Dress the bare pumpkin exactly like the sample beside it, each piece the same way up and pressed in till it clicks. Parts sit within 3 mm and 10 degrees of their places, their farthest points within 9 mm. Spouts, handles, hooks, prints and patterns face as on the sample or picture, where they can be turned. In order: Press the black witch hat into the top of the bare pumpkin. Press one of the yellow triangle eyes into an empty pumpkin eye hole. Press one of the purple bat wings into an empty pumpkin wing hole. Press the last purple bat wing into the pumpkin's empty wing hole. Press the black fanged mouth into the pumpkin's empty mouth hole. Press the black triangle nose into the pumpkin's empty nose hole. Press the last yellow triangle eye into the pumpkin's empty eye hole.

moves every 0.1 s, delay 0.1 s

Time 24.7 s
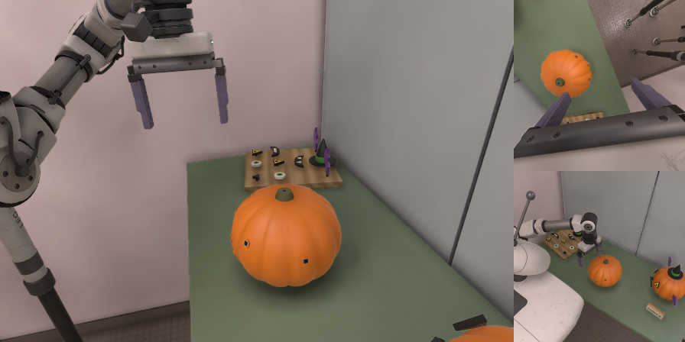C527 R470539368501600498400501499110e411509433

hold
R500501494500501498500
R499502486500502496500
R498503473501504492500
R498504462501505489500
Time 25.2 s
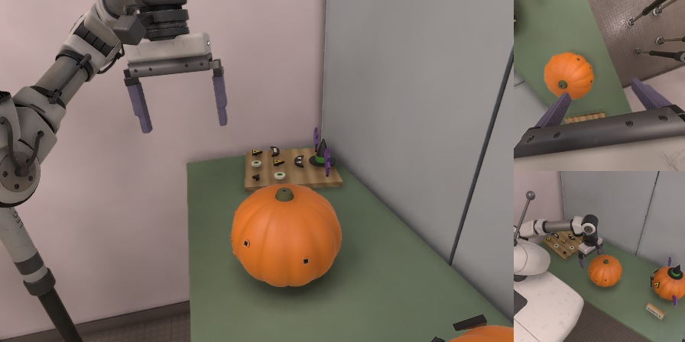C527 R470540364505600498400505500110e411509433

R498505453502507486500e525493489
R498506450502508485500e537498486
R498506448501508485500e546501482
R497505448501508485500e550501476
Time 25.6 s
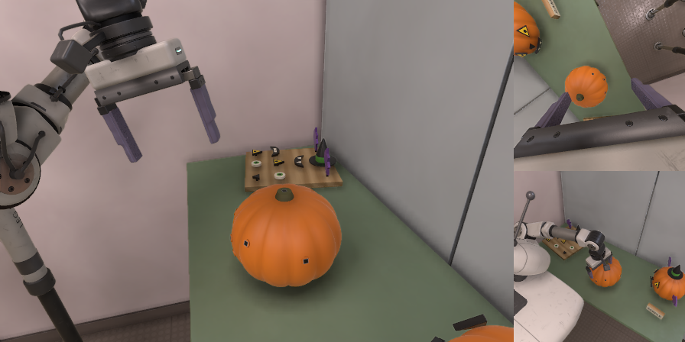C527 R470541345525597500404525511110e421506428

R497505448501508485500e556503468
R497505448501508485500e553498461
R498504449501508485500e549494454
R498504449501508485500e545493448
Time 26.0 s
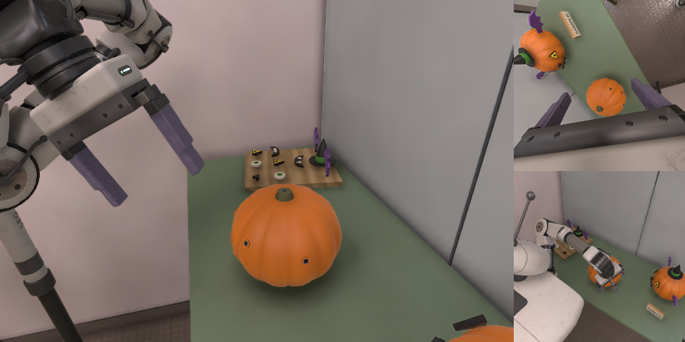C527 R469543323545589498413544522110e443506416

R498504448501508485500e540492443
R498504447501508485500e535492438
R497503447501508484500e532495434
R497502447501508484500e526497433
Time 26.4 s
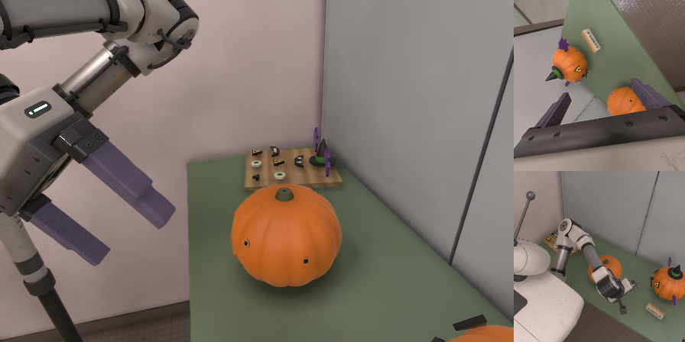C527 R469545298565576494430563533110e464502386

R497502449501508485500e521500434
R497502452501507486500e511496441
R498502461501506489500e505497453
R498501472500504492500e506505466
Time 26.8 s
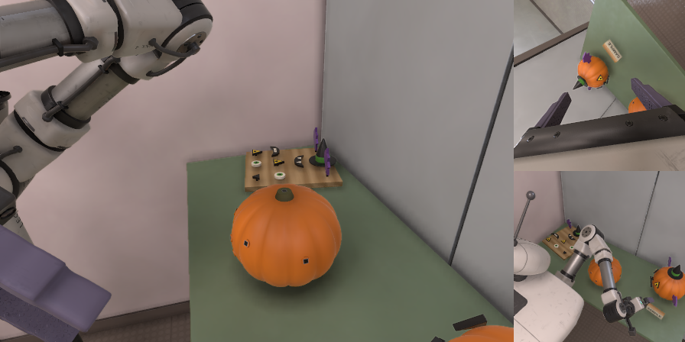C527 R468546278578562489447575540110e470500362

R499501484500503496500e507510479
hold
hold
hold
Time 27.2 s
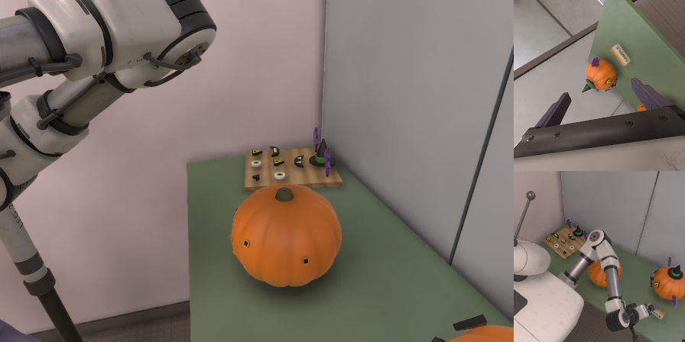C527 R467546274580559487451576542110e472503357

R500500500
B504502504
B515508515
B530516530
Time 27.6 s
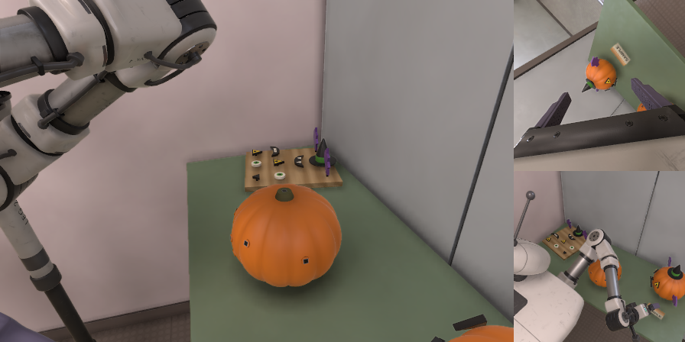C527 R470546277580559488450576541110e474503360

B543523543
B549526549
B549527550
R499499499500500499500 B544524544
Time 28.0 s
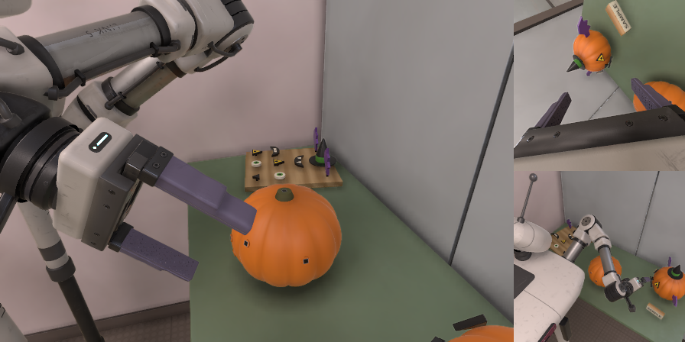C527 R494546309581559499445576534110e487503392

R499499500 B534518534
B519510520
hold
hold
